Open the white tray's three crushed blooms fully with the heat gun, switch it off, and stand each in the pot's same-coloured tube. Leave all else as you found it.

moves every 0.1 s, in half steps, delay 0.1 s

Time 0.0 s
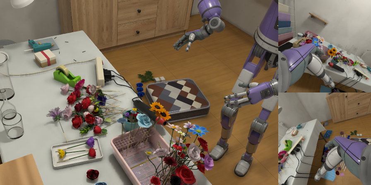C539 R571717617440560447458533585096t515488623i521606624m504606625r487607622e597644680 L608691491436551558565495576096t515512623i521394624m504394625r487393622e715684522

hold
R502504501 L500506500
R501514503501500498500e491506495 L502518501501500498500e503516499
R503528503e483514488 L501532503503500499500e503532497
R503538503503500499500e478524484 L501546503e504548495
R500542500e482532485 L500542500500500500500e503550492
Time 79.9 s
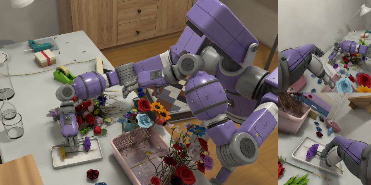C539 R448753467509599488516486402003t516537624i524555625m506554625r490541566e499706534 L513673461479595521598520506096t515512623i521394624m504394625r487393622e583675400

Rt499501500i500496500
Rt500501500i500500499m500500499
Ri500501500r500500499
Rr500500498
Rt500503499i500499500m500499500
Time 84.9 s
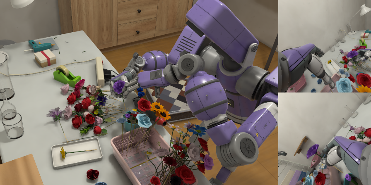C539 R494709502521503402403515480001t515537624i524554625m506553626r490541564e573715589 L513673461479595521598520506096t515512623i521394624m504394625r487393622e583675400

hold
hold
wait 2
R500506500
R503512499
R507520498
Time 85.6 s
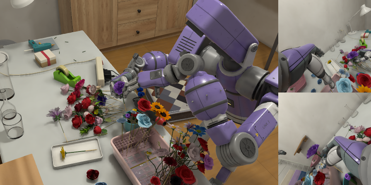C539 R494710502522503402403515479001t515537624i524554625m506553626r490541564e573716588 L513673461479595521598520506096t515512623i521394624m504394625r487393622e583675400

R509526499
R508530501502500501500
R506532502
R506532502
R508532503
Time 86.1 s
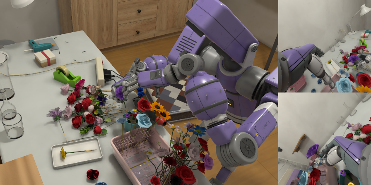C539 R496717502522504402403515479001t515537624i524554625m506553626r490541564e577719585 L513673461479595521598520506096t515512623i521394624m504394625r487393622e583675400

R508532503
R506532502
R506526502
R504518501
R502510501
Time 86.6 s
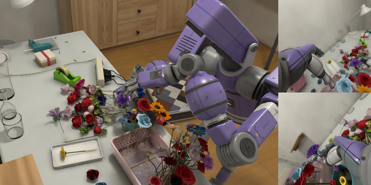C539 R498725503522504402403515479001t515537624i524554625m506553626r490541564e581722581 L513673461479595521598520506096t515512623i521394624m504394625r487393622e583675400

hold
hold
Rt501502500
Rt500501500i500499500m500499500
Rt500499500i500501500m500501500
Rt500498500i500502500m500502500
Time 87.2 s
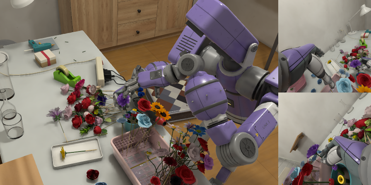C539 R498727503522504402403515479001t516537624i524554625m506553626r490541564e581723581 L513673461479595521598520506096t515512623i521394624m504394625r487393622e583675400

Rt500498500i500503500m500503500
Rt500497500i500503500m500503500
Rt500492500i500509500m500510500r500500501
Rt500493500m500510500r500500502
Rt500496500
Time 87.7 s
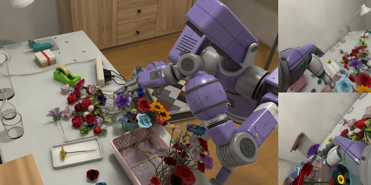C539 R498727503522504402403515479009t515533624i524558625m506557626r490541564e581723581 L513673461479595521598520506096t515512623i521394624m504394625r487393622e583675400

Rm500503500
R499500502
R499498510
R495496520t500503500i500497500m500497500
R492494533499500502500i500499500m500498500
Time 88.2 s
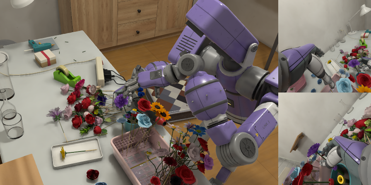C539 R498726504522504402403515479020t515529624i524564625m506565626r490541566e581722581 L513673461479595521598520506096t515512623i521394624m504394625r487393622e583675400

R490488545i500498500m500497500
R486470550502496507500t500502499m500499499
R483448549505492515500t499500500m500499500
R477424547506490524500
R476408544507488528500e456474529
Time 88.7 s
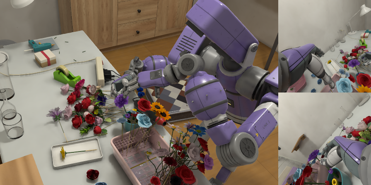C539 R495720515524507403403510477014t515532624i524562625m506562625r490541566e579720584 L513673461479595521598520506096t515512623i521394624m504394625r487393622e583675400

R477402541508486531500
R478404539508486531500
R476424525509486529500
R474450508511484529500
R471486481511482529500
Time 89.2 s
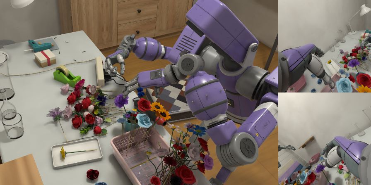C539 R489697525532523408407486465015t515531624i524562625m506562626r490541566e565713590 L513673461479595521598520506096t515512623i521394624m504394625r487393622e583675400

R467514461513480528500
R469528451513480528500
R469532449513480528500e434492487
R469532449513480528500
R468534448515478529500
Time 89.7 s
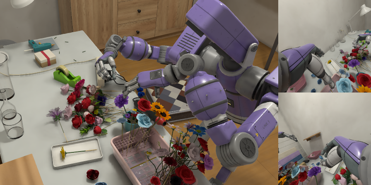C539 R481700516539542418422468446015t515531624i524562625m506562626r490541566e547712588 L513673461479595521598520506096t515512623i521394624m504394625r487393622e583674400

R468534448515480529500
R469532449515480529500
R469532449515480529500
R469532449513480528500
R469532449513480528500
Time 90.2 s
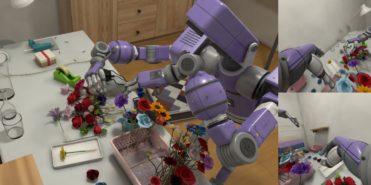C539 R472709503540563434445459427015t515531624i524562625m506562626r490541566e529708582 L513673461479595521598520506096t515512623i521394624m504394625r487393622e583674400

R472532448513480528500e441468475
R472532448515480529500e442466471
R471532449515480529500
R469532449513480528500
R471534449513480528500
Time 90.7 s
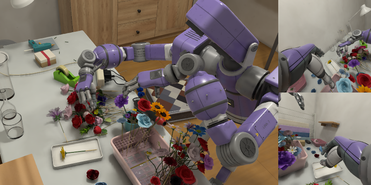C539 R464719490533581451472458413015t515531624i524562625m506562626r490541566e514701574 L513673461479595521598520506096t515512623i521394624m504394625r487393622e583674400

R472534448515480531500
R473534446515480531500
R473532446513480528500
R472532448513480528500
R472534448515480529500
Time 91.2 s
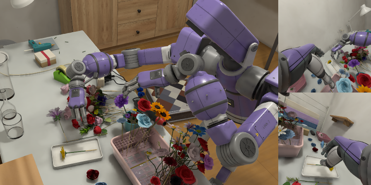C539 R456729476518593467499466406015t515531624i524562625m506562626r490541566e503702558 L513673461479595521598520506096t515512623i521394624m504394625r487393622e583674400

R472534448515480529500
R474534448513480528500
R476534453511480527500
R481536464509484522500
R487534476507490515500
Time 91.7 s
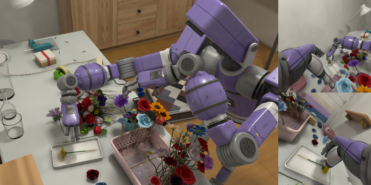C539 R448738463499598480525481405015t515531624i524562625m506562626r490541566e497703539 L513673461479595521598520506096t515512623i521394624m504394625r487393622e583674400

R493528489
R499518497
R500508500
R500502500
hold
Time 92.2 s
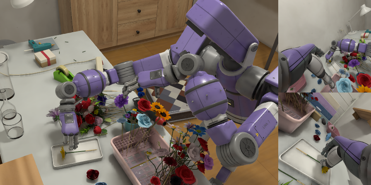C539 R446744460493598483530486406015t515531624i524562625m506562626r490541566e497704534 L513673461479595521598520506096t515512623i521394624m504394625r487393622e583674400

hold
hold
R501514498
R503528499
R503540499
R501544498
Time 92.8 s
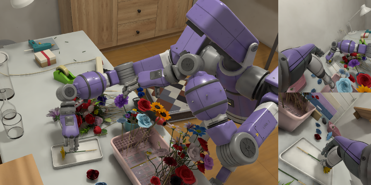C539 R447748460493598483530486406015t515531624i524562625m506562626r490541566e498705533 L513673461479595521598520506096t515512623i521394624m504394625r487393622e583674400

R501534498
R500520500
R500508500
hold
hold
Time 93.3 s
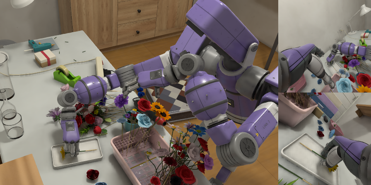C539 R447755460493598483530486406015t515531624i524562625m506562626r490541566e499707532 L513673461479595521598520506096t515512623i521394624m504394625r487393622e583674400

Rt500503500i500497500m500497500
Rt500505500i500495500m500494500
Rt500505500i500495500
Rt500505500i500494500m500494500
Rt500505500i500494500m500494500
Rt500505500i500494500m500495500
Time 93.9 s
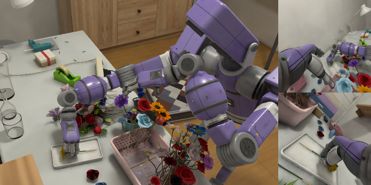C539 R447755460493598483530486406005t515537624i524557626m506556626r490541566e499707532 L513673461479595521598520506096t515512623i521394624m504394625r487393622e583674400

Rt500502499i499499499m500498499
Ri499499499r500500499
R499502502
Rt501503499r500500498
R500498500
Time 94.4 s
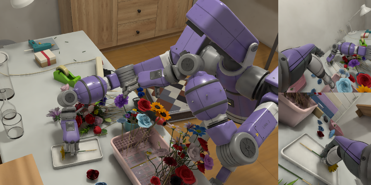C539 R447755460493598483530486406001t515537624i524554625m506554626r490541565e499707532 L513673461479595521598520506096t515512623i521394624m504394625r487393622e583674400

R500492500
R500482500
R500470500
R500464500
R501468498
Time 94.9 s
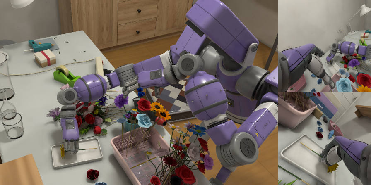C539 R447751460493598483530486406001t515538624i524554626m506554626r490541564e499706533 L513673461479595521598520506096t515512623i521394624m504394625r487393622e583674400

R501476498
R500488500
hold
R500500500
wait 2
R497492503497504503500
